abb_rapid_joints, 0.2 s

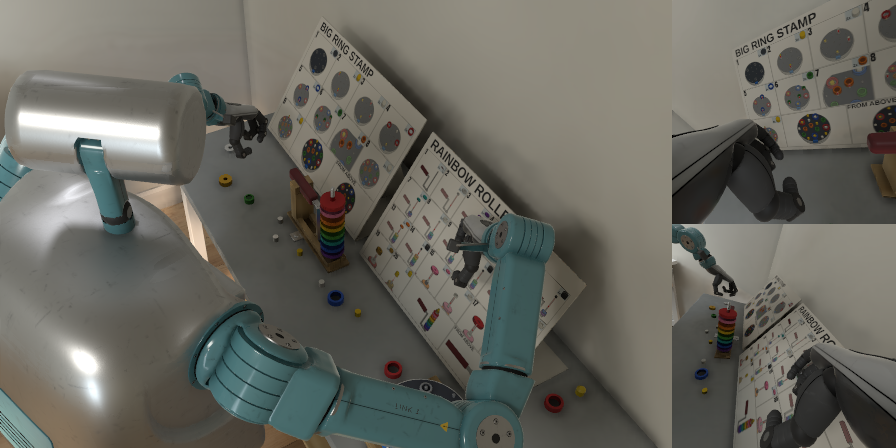R joints 52 47 -29 97 80 -79 2, 519 -230 1002, -17 26 -95, 82 57 0, 32, tips 16 14 109, 15 80 109, 7 44 74. L joints 52 57 -51 93 52 -52 53, 583 321 899, 7 -31 -95, -97 -23 1, 17, tips 17 -24 106, 17 -69 107, 6 -44 74. Torso joints 310. Base. Camera -254 -628 1975, 53 45 -72, 66 -75 1
T_ROB_R: MoveAbsJ [52.5,46.7,-29.2,97.5,80.1,-79.1,2.2], vmax, fine, tool0;
T_ROB_R: g_MoveTo 32.4;
T_ROB_R: Set_thumb [16.0,14.4,108.6];
T_ROB_R: Set_index [15.4,80.0,109.4];
T_ROB_R: Set_middle [6.7,43.6,74.1];
T_ROB_L: MoveAbsJ [51.8,56.5,-50.8,93.2,51.8,-52.4,52.9], vmax, fine, tool0;
T_ROB_L: g_MoveTo 17.3;
T_ROB_L: Set_thumb [16.7,-24.2,106.5];
T_ROB_L: Set_index [17.1,-69.4,107.4];
T_ROB_L: Set_middle [6.1,-43.7,74.3];
Set_torso [309.9];
Set_base [0.0,0.0,0.0];

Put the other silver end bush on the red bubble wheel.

T_ROB_R: Set_thumb [16.1,14.5,108.1];
T_ROB_R: Set_index [16.0,79.6,108.9];
T_ROB_R: Set_middle [6.7,43.7,73.5];
T_ROB_L: MoveAbsJ [50.8,56.7,-50.1,85.2,53.4,-48.5,49.1], vmax, fine, tool0;
T_ROB_L: g_MoveTo 17.2;
T_ROB_L: Set_thumb [16.7,-24.3,105.7];
T_ROB_L: Set_index [17.2,-69.6,107.3];
T_ROB_L: Set_middle [6.7,-43.8,74.5];
Set_base [0.0,0.1,0.0];
